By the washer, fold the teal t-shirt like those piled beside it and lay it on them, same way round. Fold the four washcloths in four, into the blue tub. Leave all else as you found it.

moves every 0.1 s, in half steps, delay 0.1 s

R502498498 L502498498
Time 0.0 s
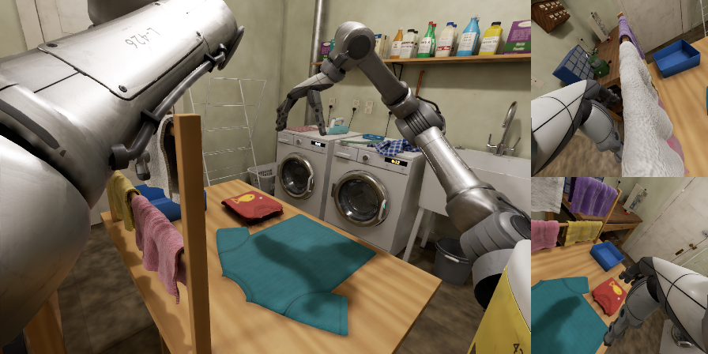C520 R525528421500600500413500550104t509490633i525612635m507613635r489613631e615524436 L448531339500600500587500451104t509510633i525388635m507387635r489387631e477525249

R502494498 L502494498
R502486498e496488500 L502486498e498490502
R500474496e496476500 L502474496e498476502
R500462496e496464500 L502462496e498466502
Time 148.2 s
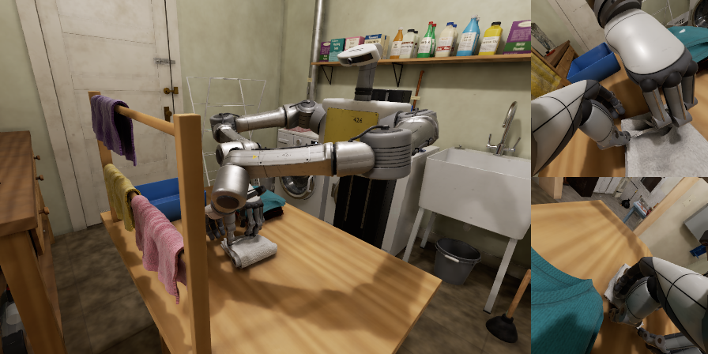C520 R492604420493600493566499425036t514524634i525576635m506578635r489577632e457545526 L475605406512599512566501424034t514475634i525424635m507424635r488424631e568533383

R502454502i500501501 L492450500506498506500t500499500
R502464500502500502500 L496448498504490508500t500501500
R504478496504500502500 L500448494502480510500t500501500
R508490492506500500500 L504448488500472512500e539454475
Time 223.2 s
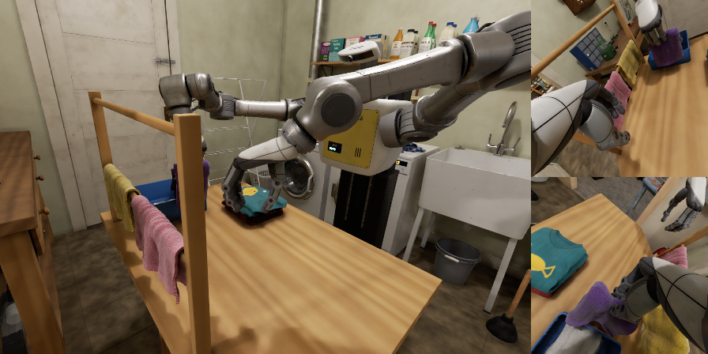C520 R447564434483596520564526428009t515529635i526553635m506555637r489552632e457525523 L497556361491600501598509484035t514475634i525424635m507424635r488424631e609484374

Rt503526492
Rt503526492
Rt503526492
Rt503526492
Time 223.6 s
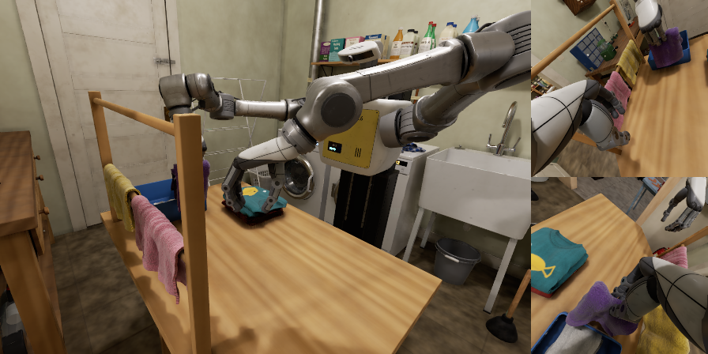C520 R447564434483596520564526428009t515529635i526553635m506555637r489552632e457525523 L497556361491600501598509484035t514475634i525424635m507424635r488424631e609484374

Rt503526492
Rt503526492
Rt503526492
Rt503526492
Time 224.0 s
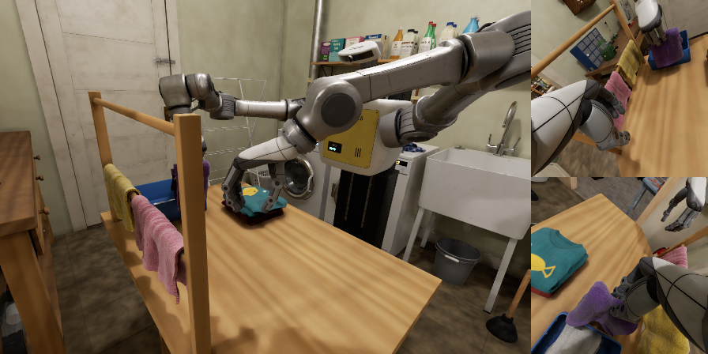C520 R447564434483596520564526428009t515529635i526553635m506555637r489552632e457525523 L497556361491600501598509484035t514475634i525424635m507424635r488424631e609484374

Rt503526492
Rt503526492
Rt503526492
Rt503526492
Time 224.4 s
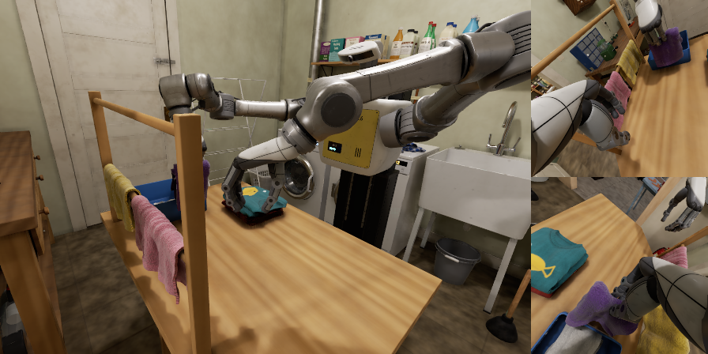C520 R447564434483596520564526428009t515529635i526553635m506555637r489552632e457525523 L497556361491600501598509484035t514475634i525424635m507424635r488424631e609484374

Rt503526492
Rt503526492
Rt503526492
Rt503526492
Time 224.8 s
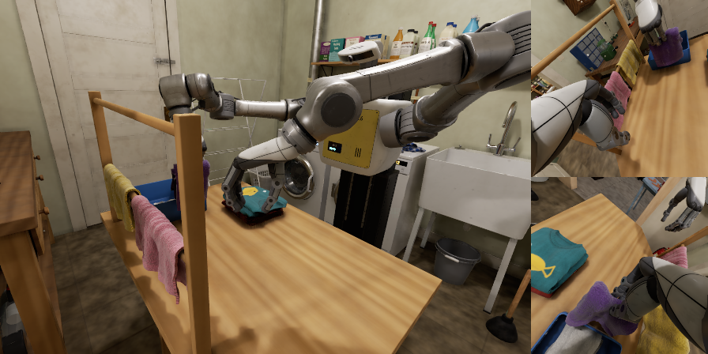C520 R447564434483596520564526428009t515529635i526553635m506555637r489552632e457525523 L497556361491600501598509484035t514475634i525424635m507424635r488424631e609484374

Rt503526492
Rt503526492
Rt503526492
Rt503526492
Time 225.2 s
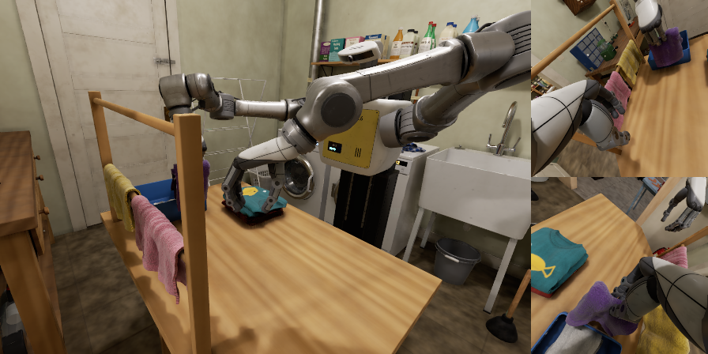C520 R447564434483596520564526428009t515529635i526553635m506555637r489552632e457525523 L497556361491600501598509484035t514475634i525424635m507424635r488424631e609484374

Rt503526492
Rt503526492
Rt503526492
Rt503526492
Rt503526492
R498494504t503526492
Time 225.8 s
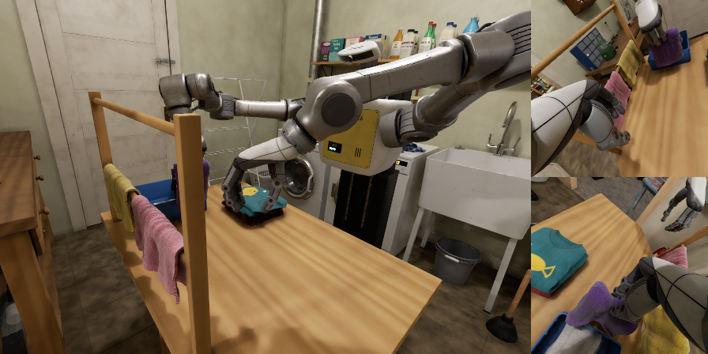C520 R447564434483596520564526428009t515529635i526553635m506555637r489552632e457525523 L497556361491600501598509484035t514475634i525424635m507424635r488424631e609484374

R492486510t503526492
R486478514t503526492
R482474516t503526492
R480474518t503526492
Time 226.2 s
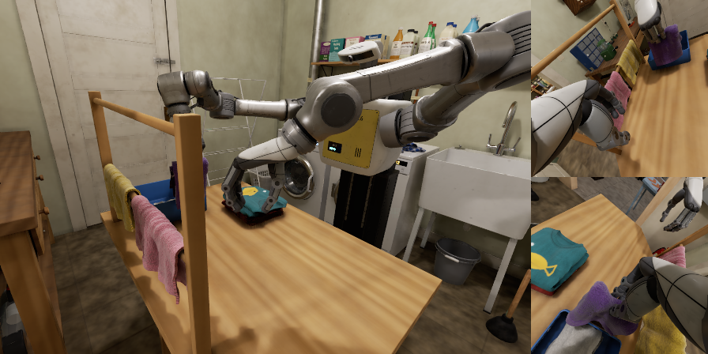C520 R445561435483597519564526428009t515529635i526553635m506555637r489552632e456523524 L497556361491600501598509484035t514475634i525424635m507424635r488424631e609484374

R478476520500500498500t503526492
R476478521498500498500t503526492
R473482523t503526492
R471488527t503526492
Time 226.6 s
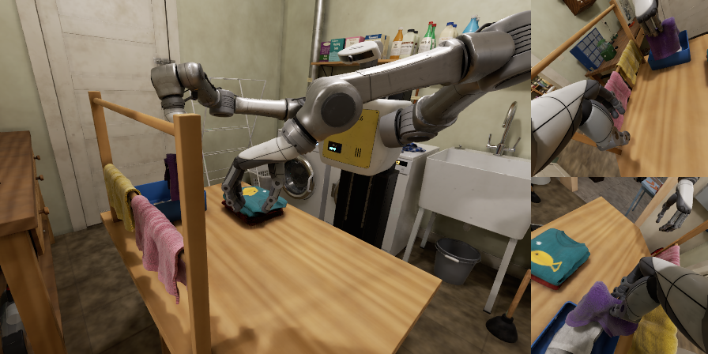C520 R440556439483597519564525428009t515529635i526553635m506555637r489552632e456521527 L497556361491600501598509484035t514475634i525424635m507424635r488424631e609484374

R469492529t503526492
R469496531t503526492
R465498535t503526492
R463498537498500500500t503526492e498498512
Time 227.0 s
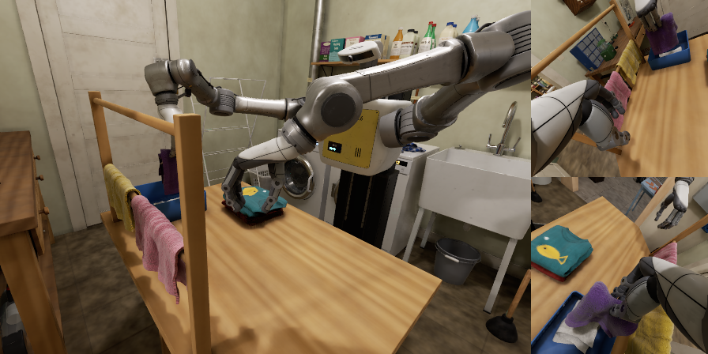C520 R434555445484597519564525428009t515529635i526553635m506555637r489552632e456521529 L497556361491600501598509484035t514475634i525424635m507424635r488424631e609484374

R461500539t503526492e498498512
R463500539498500498500t503526492e500498514
R463500541t503526492
R463504543t503526492
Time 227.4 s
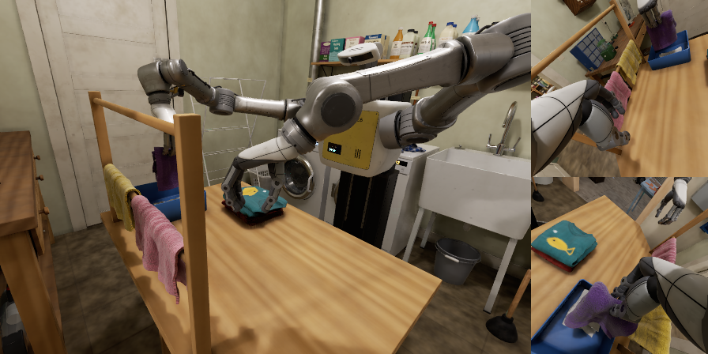C520 R425555453484597517565523427009t515529635i526553635m506555637r489552632e455520534 L497556361491600501598509484035t514475634i525424635m507424635r488424631e609485374

R463508543t503526492
R463514541t503526492
R465524541498500498500t503526492
R469534539t503526492
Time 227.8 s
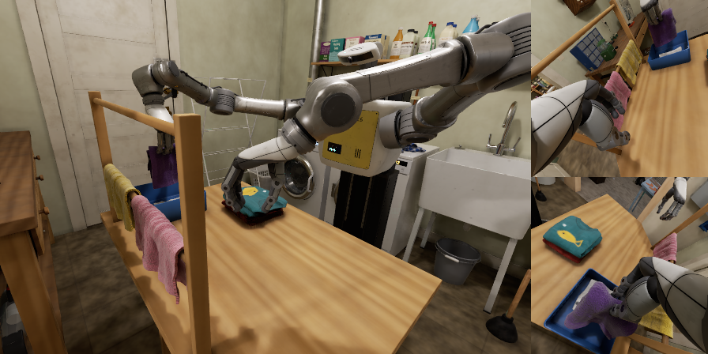C520 R417558462485597517565523427009t515529635i526553635m506555637r489552632e455521538 L497556362491600501598509484035t514475634i525424635m507424635r488424631e609485374

R475540533t503526493
R483546524t503526493
R490550514t503526492
R498554506498500500500t503526492
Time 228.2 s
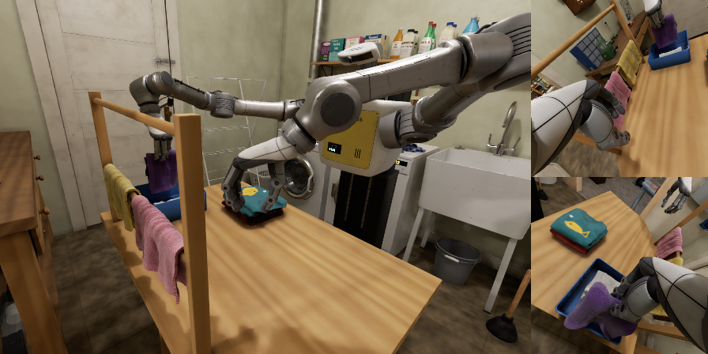C520 R410568469486598516565522427009t515529636i526553635m506556637r489552632e454527542 L497556362491600501598509484035t514475634i525424635m507424635r488424631e609485374

R506554500t503526492e500528500
R512550492496500498500t503526492e500524496
R518546484496500496500t503526492
R522542478496500496500t503526492
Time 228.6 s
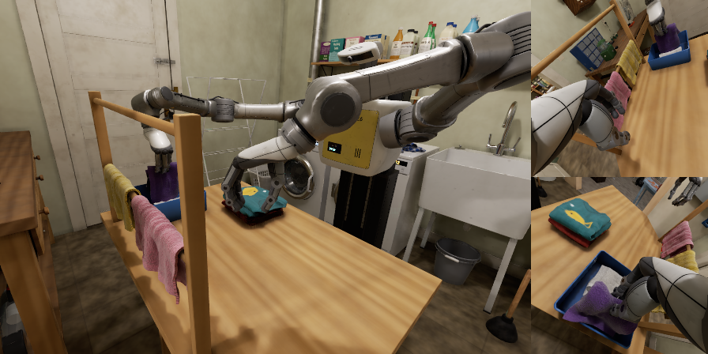C520 R411580468487598515565520427009t515530635i526553635m506556638r489552632e454533543 L497556362491600501598509484035t514475634i525424635m507424635r488424631e609485374

R525538477494500496500t503526493
R527534477t503526493
R527532477496500496500t503526493
R525532477494500496500t503526492
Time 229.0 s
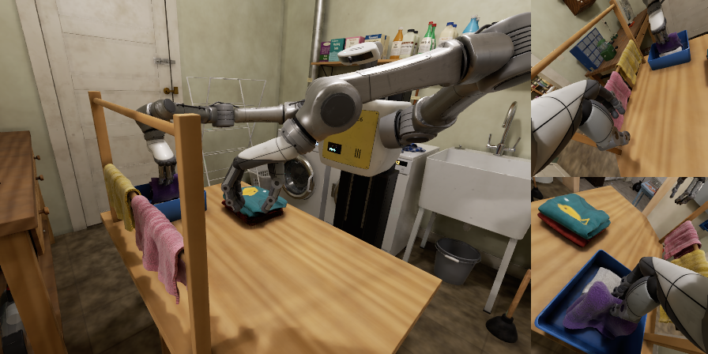C520 R416588463490599512566516426009t515530636i526553635m506556638r489552632e454538542 L497556362491600501598509484035t514475634i525424635m507424635r488424631e609485374

R522530478494500496500t503526492
R520528480494500496500t503526492
R518524484492500494500t503526492i496488495
R514520488492500494500t503525492
